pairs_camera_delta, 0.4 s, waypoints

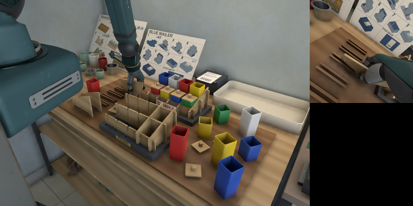R -109 -44 984, -34 88 33, 62 -6 79, 0, tips 18 52 121, 23 65 105, 5 69 110. Base. Camera 498, 0 -86 -51

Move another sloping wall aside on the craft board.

position x=-1 y=+1 z=-1 rotation rx=+0.0 ry=-0.1 rz=+0.0 thumb thumb_x=+1 thumb_y=+6 thumb_z=-3 index index_x=+0 index_y=-2 index_z=-1 middle middle_x=+0 middle_y=-1 middle_z=-1 | base forward=+0 left=+0 turn_left=+0.0
